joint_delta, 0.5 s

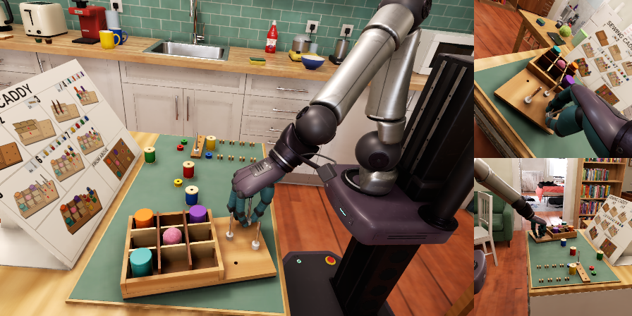R joints 26 10 61 121 -54 26 63, 445 197 897, 2 0 -100, 98 20 2, 6, tips 14 33 124, 24 55 125, 6 54 125, -10 43 56, -22 42 51. Torso joints 546. Base. Camera 551 626 1310, -13 -84 -52, -99 10 10

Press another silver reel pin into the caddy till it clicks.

R467517469509445494553494t503521492i497488495m500491496r500500500l501499500 B500500500
